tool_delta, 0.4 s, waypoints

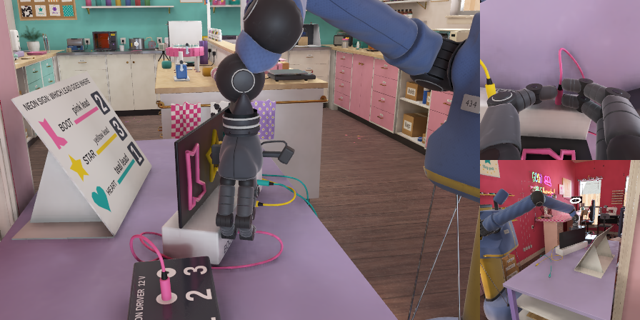R 2 351 713, 1 100 0, -22 1 -97, 6, tips 0 -16 158, 15 12 159, -15 13 159. Base. Camera 391, 0 30 95, 100 1 0

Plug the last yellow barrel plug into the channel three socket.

R504498489500500500513t500495500i500508501m500506500 B500500500
